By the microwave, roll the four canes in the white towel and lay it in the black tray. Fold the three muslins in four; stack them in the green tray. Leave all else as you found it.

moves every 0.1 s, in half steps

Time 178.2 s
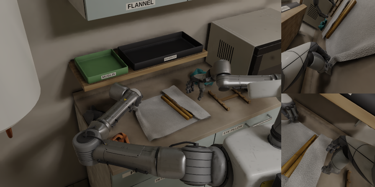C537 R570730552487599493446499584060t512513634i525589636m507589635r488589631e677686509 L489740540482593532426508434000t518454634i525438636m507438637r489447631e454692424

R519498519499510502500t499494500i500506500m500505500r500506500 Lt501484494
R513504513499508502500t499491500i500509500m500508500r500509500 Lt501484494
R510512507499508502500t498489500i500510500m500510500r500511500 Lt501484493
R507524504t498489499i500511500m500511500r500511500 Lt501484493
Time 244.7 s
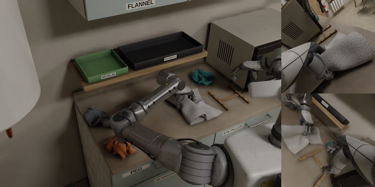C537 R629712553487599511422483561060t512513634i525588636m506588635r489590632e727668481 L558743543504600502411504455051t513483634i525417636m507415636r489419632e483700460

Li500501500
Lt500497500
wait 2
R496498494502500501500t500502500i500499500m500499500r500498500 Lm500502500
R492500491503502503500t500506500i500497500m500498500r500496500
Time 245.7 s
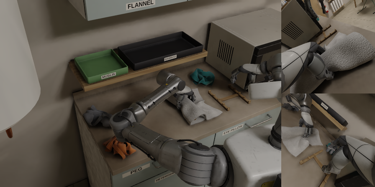C537 R626713551483597515425477563053t513516634i525585636m506585635r489587632e729671479 L558743543504600502411504455052t513484635i525417636m507415636r489419632e483700461

R469514465512510514500t500501500i500498500m500498500r500498500
R467520460514510515500t500503500i500496500m500495500r500496500
R465522457516510516500i500497500
R462522456518512516500i500499500m500501500r499495500
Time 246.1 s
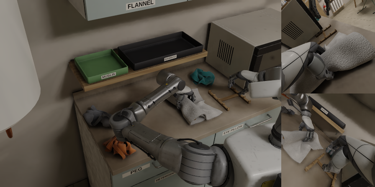C537 R620716544475594525432465565045t514520634i525581635m506582635r489582632e730685477 L558743543504600502411504455052t513484635i525417636m507415636r489419632e483700460

R460524454518512516500t500507499i500496499m500499499
R460524454518512516500t500501500i500497500m500497500r500497500
R460524454520512517500t501503500i500496500r500497500
R458524453520514517500t500502501i500497501m500496501r500496500
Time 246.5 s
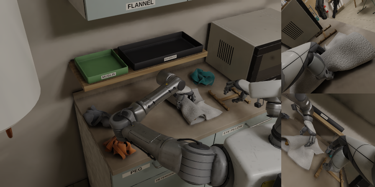C537 R611722534466585541445447564038t514524634i525577635m506579635r489577632e726708473 L558743543504600502411504455052t513484635i525417636m507415636r489419632e483700460

R458526453520514517500i500497500m500495500
R460524456519512514500t500502500i500499500m500499500r500496500
R461524458519512512500t501508498i500495499m500497499e444602457
R465522459519512512500t500503500i500497500m500497500r500497500e445590455
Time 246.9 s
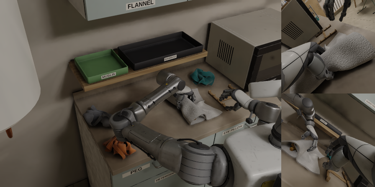C537 R604725527462576553456434561032t515527634i525575635m506576635r488573632e715733464 L558743543504600502411504455052t513484635i525417636m507415636r489419632e483700460

R468520462518510510500t500503500i500496500m500495500e448580452
R471518467514508509500t500501501i500497501r500497500 L499500497500500500500
R475514473512506508500t500503500i500497500m500495500
R480512479511506506500t500504499m500499499r500496500
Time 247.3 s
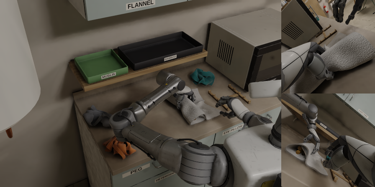C537 R598729520461566564466425556023t515531634i525570636m506571635r488570632e705748454 L558743543504600502411505455052t513484635i525417636m507415636r489419632e483700460

R487508483507504504500t500501500i500498500m500499500r500498500
R491504489504502501500t500502500i500498500m500497500r500498500
R496502494t500503499i500498499m500499500
Rt500499500i500499500
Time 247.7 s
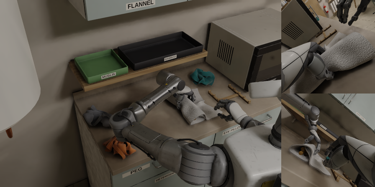C537 R595731518461562568469421553017t516534634i525567635m506568635r489567632e702752450 L558743543504600502411505455052t513484635i525417636m507415636r489419632e483700460

Rt500499500
Rt500505499i500497499m500498500
Rt501513497i499493498m500496499
Rt500499501i501500500m500500501
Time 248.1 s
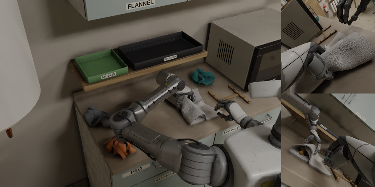C537 R595731518461562568469421553006t517542632i524562634m506566634r489567632e702752450 L558743543504600502411505455052t513484635i525417636m507415636r489419632e483700460

Rt499496501i500503501m500501501
R500498500t499493502m500501501
Rm500499500
R501498498
hold
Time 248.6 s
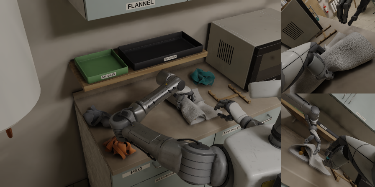C537 R595731518461562568469421553016t516535634i524566635m506566635r489567632e702752451 L558743543504600502411505455052t513484635i525417636m507415636r489419632e483700460

R501498498
R500498500t500497500i500503500m500503500r500503500
R501496504498500499500
R503492511492502498500t499497500i500503500m500504500r500504500
R503488518489502494500t499497500i500503500m500503500r500503500
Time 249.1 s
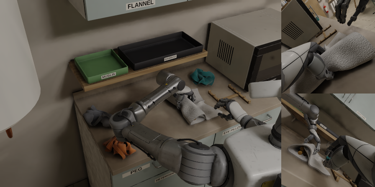C537 R596730519462564567469423555021t516532634i524569635m506569635r488570632e702751453 L558743543504600502411505455052t513484635i525417636m507415636r489419632e483700460

R503488522486500491500t499497500i500503500m500503500r500503500
R502486526482500490500t499496500i500504500m500504500r500504500
R501484530480502489500
R500486532480502489500t499496500i500504500m500504500r500504500
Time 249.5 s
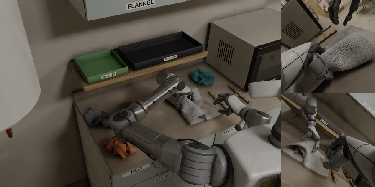C537 R596729524465572560465431563028t515529634i524573635m506573635r488574632e701744464 L558743543504600502411505455052t513484635i525417636m507415636r489419632e483700460

R498488531481502488500m500502500r500502500e489456566
R495488528481502488500t499495500i500505500m500504500r500504500e488454563
R491490529480502489500t500498500i500502500m500502500r500502500
R488496530480502489500t499495500i500505500m500505500r500505500
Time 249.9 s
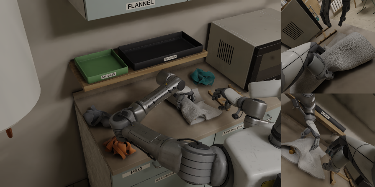C537 R595727531473584548460445573038t514524634i524578635m506577635r488578632e698736476 L558743543504600502411505455052t513484635i525417636m507415636r489419632e483700460

R485502533480502489500t500498500i500502500m500502500r500502500
R482504536478502489500t499495500i500505500m500505500r500505500
R480506542477502486500t500498500i500501500m500502500r500502500
R480508544475502486500t499495500i500504500m500505500r500505500
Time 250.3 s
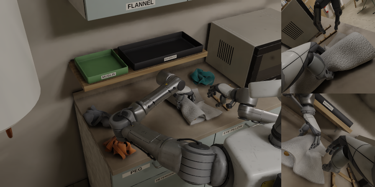C537 R592729538482592534457461581046t514520634i524582635m506582635r488582632e692729486 L558743543504600502411505455052t513484635i525417636m507415636r489419632e483700460

R478512543475502488500t500498500i500502500m500502500r500502500
R478512543476502488500t499495500i500505500m500505500r500505500
R480512542478502489500t500498500i500502500m500502500r500501500
R481512540480502489500t499495500i500505500m500504500r500504500e462466534
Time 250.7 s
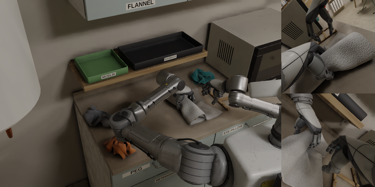C537 R589732546490598519455478587053t513517634i525585635m506585635r488586632e683722494 L558743543504600502411505455052t513484635i525417636m507415636r489419632e483700460

R483512534482500490500t500498500i500502500m500501500r500502500
R485510529484500491500t499495500i500505500m500505500r500505500
R489508522489502494500t500498500i500501500m500502500r500502500
R491504514492502498500t499495500i500504500m500505500r500505500
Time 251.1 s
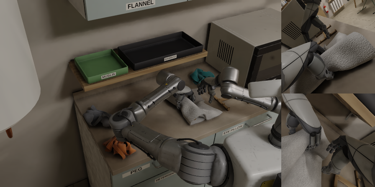C537 R585735553497600505455494589062t512512634i525590635m507590635r488590632e677717499 L558743543504600502411505455052t513484635i525417636m507415636r489419632e483700460

R496500507496500499500t499493500i500507500m500507500r500507500
hold
hold
R501500498
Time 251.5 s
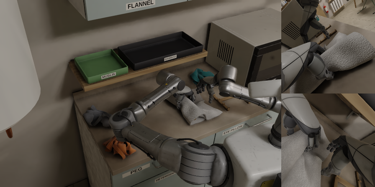C537 R584735554498600503455496589074t511506634i525596635m507596635r488597632e675716500 L558743543504600502411505455052t513484635i525417636m507415636r489419632e483700460

hold
R501502498
R499506497
R497512497498500499500
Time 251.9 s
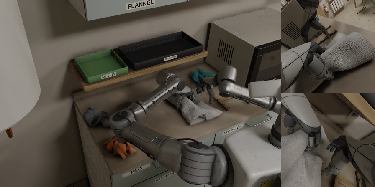C537 R585736554498600504455496589076t511505634i525597635m507597635r488597632e675716500 L558743543504600502411505455052t513484635i525417636m507415636r489419632e483700460

R497520497 L499498497
R495524496499500497500
R495526496 L499496497
R495522496
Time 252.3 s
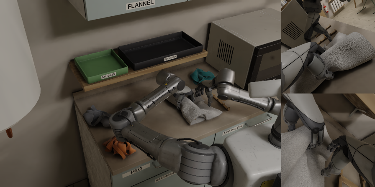C537 R583741554499600502455498589076t511505634i525597635m507597635r488597632e674718499 L557743543504600502411505455052t513484635i525416636m507415636r489419632e483700460

R497518497498500499500 L501496498
R499510497t500499500i500501500m500501500r500502500
R501504498m500502500
R504504501t500497499i500503500m500504500r500503500
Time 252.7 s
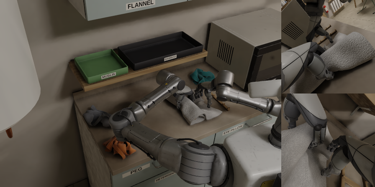C537 R583743554500600501455499589076t511505634i525597635m506597635r488599632e674719498 L557743543504600502411505455052t513484635i525416636m507415636r489419632e483700460

R505504504i500504500 L499498497
R509504505t499495499i500505500m500505500r500502500
R511504506i500504500m500504500 L499496497
R512504508t499496500i500504500m500504500r500502500 L499496497
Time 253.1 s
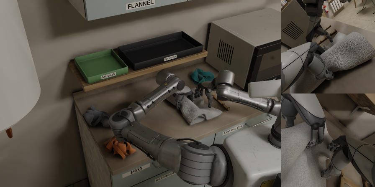C537 R584743555499600501455498589085t510501633i525601635m507601635r488601632e675719498 L557743543504600502411505455052t513484635i525416636m507415636r489419632e483700460

R514504509t499497500i500504500m500504500r501502500 L499498497
R514504509t499497501i500504500m500504501r501503500 L499498497
R516502509t499497501i500503500m499504501 L499498497i500502499
R516502509t499497500i500503499m499505500r500503499 L497498497
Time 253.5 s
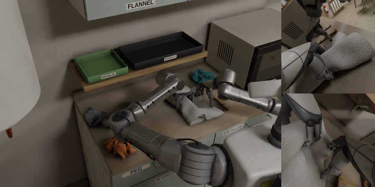C537 R586743557499600501455498589093t510497634i525606635m507605635r489604632e676718498 L557743543504600502411505455053t513484635i525414636m507415636r489419632e483700460

R516504509i500502500
R514504509t500497499i500503500m499504500r500503500 L497498497i500503500
R514502509
R514502509t499496500i499503500m498504500r500503500
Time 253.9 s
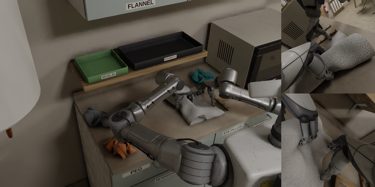C537 R588743558499600501455498589098t509494633i525608635m507608635r489607631e677718498 L556742543504600502411505455054t513484635i525413635m507414636r489419632e482700460

R515504507 L497500497
R511504506t500497500i499503500m498505500r500503500
R508502502m500501500
Rt500501500i500499500r499500500
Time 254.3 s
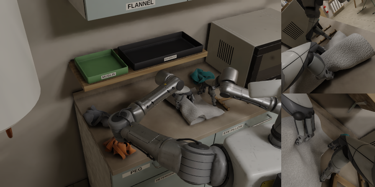C537 R589743560499600501455499589104t509491633i525612635m505613635r489610631e678718498 L556743542504600502411505455054t513484635i525413636m507415636r489419632e482700460

Rt500508502i500496501m501496500r500495500
R504502499t500516503i500492502m501495500
Rt500521504i500491502m500494501
Rt500516503i500495501
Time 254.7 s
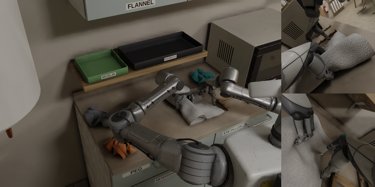C537 R590743560499600501455498589093t510497635i525603637m507608635r489606631e678718498 L556743542504600502411505455053t513484635i525413636m507415636r489419632e482700460

Rt499508501i500500499m500498500
Rt499503500i500504499m500501500
Rt498501500
R503502499t499500500i500506499 Lt500498499
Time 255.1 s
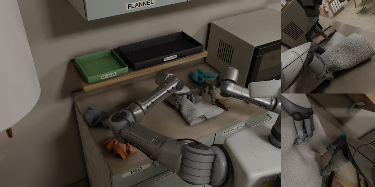C537 R590743560499600501455499589083t511503636i525598638m506606636r489605631e678717498 L556743542504600502411505455053t513484635i525413636m507415636r489419632e482700460

R503494499t499498499i500507498 L501498498501500498500t500499499i500502500m499500499r500499500
R501486496t499499499i500506498 L501496498503500497500t500502499i500499500m499498499r500494500
R501480496t499500499i500502499 L501496498504500495500t500502500m499497500r500492500
R497480495t499507501i500499500m500499500r500499500 L503494499504500495500t500502500i500498500m500496500r500493499
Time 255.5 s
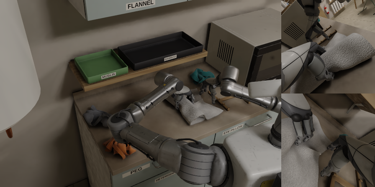C537 R590741560500600501455499589085t511503636i524600638m506607636r489605631e678717499 L556742543506600504411507455057t513486634i525413636m506413635r489414632e481701459

R496488492t499513501i500497500m500496500 L504494499504500493500t499503500i500497500m500496500r500495500
R493494489t499493498i501511497m500498499r499500500 L504494499504500493500r500497500
R491498489i501511497r500501500 L503496499502500492500t499504500i500497500m500497500r500497500
R487498487t498489497i501508496m500499499r500498500 L503496499502500494500i500498500
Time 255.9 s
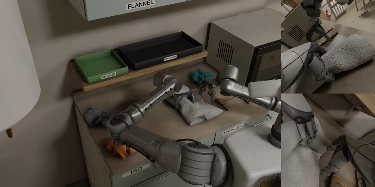C537 R589739558499600501455498589085t511502635i524602638m506604635r488605631e678716499 L557742543511599506412513455064t512490634i525410636m506409635r489409632e481702457

R488498486t499495499i500506498m500499500 L503496499502500494500t499504500i500496500m500497500r500497500
R488498486t500505500i500504499m500497500r500497500e492498504 Li500497500
R487500487t500501500i500504499m500497500r500498500
R489498488t501503499i500497499m500495500r500495500 Lt500499500
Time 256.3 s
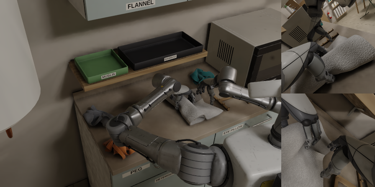C537 R586739556500600502455498589089t510500634i525608636m506602635r489603631e676716499 L557741543514599507412516455071t511494634i525406636m506407635r489406632e480703457

R492498491t500503499i500493499r500496500
Rt500501500i500494500m500499500
R499500496t500507501i500498501m500497500
Rt500501500i500498500m500499500 Lt500499500
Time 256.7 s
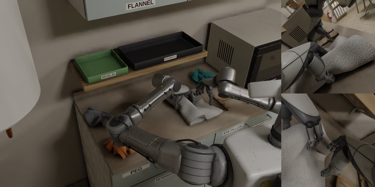C537 R585739555499600501455498589081t511503634i525601636m506599635r489599631e675717499 L557741543514599507412515455070t511493634i525406636m506407635r489406632e480703457

Rt500502500i500499500
Rt500507500i500495500m500498500
R501500498t500499500i500498500m500501500 Lt500498500
R498504499
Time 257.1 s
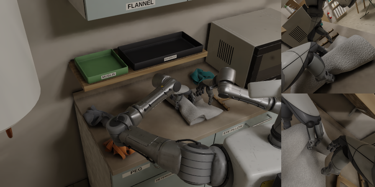C537 R585740555499600501455498589074t512508634i525597636m506597635r489599631e675717499 L557741543514599507412515455070t512492634i525406636m506407635r489406632e480703457

R496510499
R494514498
R492514498
R494510498
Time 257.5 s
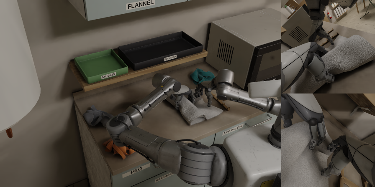C537 R583743555499600501455499589078t511504634i525598636m506598635r489599631e674718499 L557741543514599507412515455069t512492634i525406636m506407635r489406632e480703457

R498506499t500498500i500502500m500502500r500502500
R500504500
R502502501t499497500i500504500m500503501r500503500
R505502504t499496500m500503501
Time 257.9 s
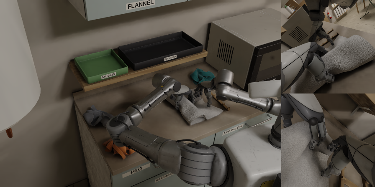C537 R583743555500600501455499589081t511503634i525600636m506600635r489600631e674718499 L557741543514599507412516455069t512492634i525406636m506407635r489406632e480703457

R509502505t499495500i500504499m500504500r500503500
R511502506t499496500i500503500r500502500
R513502504t499496499i500504499m500505499r500503500
R513502504i500502500
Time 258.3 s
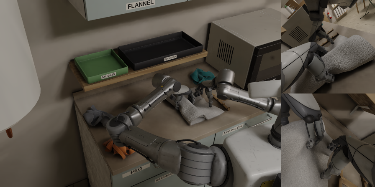C537 R585743557500600501455499589092t510497633i525604635m506605635r489604631e675718499 L557741543514599507412516455069t512492634i525406636m506407635r489406632e480703457

R515502507t499496500i500503500m501504500r500503500
R515502507
R515502507t500497500i500503500m500503500r500503500
R513502506t500499500
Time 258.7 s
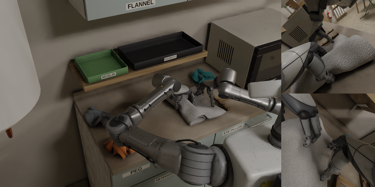C537 R587743558499600501455499589100t509493633i525608635m507609635r489607631e676718499 L557741543514599507412516455069t512492634i525406636m506406635r489406632e480703457

R513502506t500499500i500503500m499503501r500502500
R513500504
R513500504t500499500i500503500m500503501r500503500 Lt500498500
R511502504r500502500
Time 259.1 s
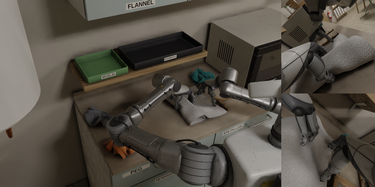C537 R589743559499600501455499589104t509491633i525611635m507612636r489609631e678718498 L557741543514599507412516455069t512492634i525406636m506406635r489406632e480703457

R510502503t500498499i500503499m500502499r500503500
Ri499500500 Lt500499500
R506502500t500499500i500499500m499501500
Rm499500500
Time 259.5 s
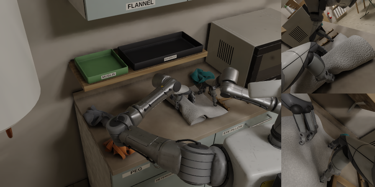C537 R590743560499600501455498589104t509490633i525612635m507614635r489611632e679718498 L557741543514599507412516455069t512491634i525406636m506406635r489406632e480703457

Rt500501500m499499500
hold
Rm499498501
Rt500502500
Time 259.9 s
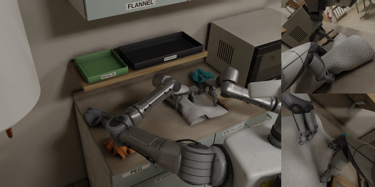C537 R590743560499600501455498589104t509489632i525611635m507613635r489611632e679718498 L557741543514599507412515455069t512491634i525406636m506406635r489406632e480703457

Rt500503501m499498501 L503500499499500502500t500500499
Rt501504501m499498500 L503502499498500506500
Rt501505501m499497500 L504504499498500508500t500499500i500501500m500501500
L504506499496500511500t500500501
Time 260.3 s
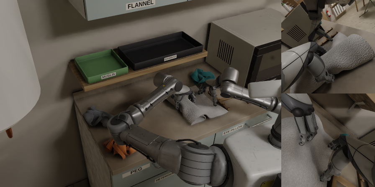C537 R590743560499600502455498589103t509492633i525611635m506612635r489611632e679718498 L558742543510599505411511455069t512491633i525406636m506406635r489406632e481702458

Rm500498500 L504506501496500511500
L504502501495500509500t500498500
L503502499496500505500t501497500i500503500m500503500r500503500
Lt500495500m500502500r500506500
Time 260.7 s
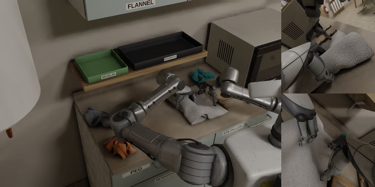C537 R590743560499600501455498589102t509493633i525611635m506611635r489611632e679717498 L558743543505600503411505455068t512491634i525407635m506407635r489406632e483700460

Lt501488500i499507500m500504500r500506500
Lt501481498i499511499m500506499r500504500
Lt501482498m500506499r500503500
Lt501484497i500511499m500507499r500505500
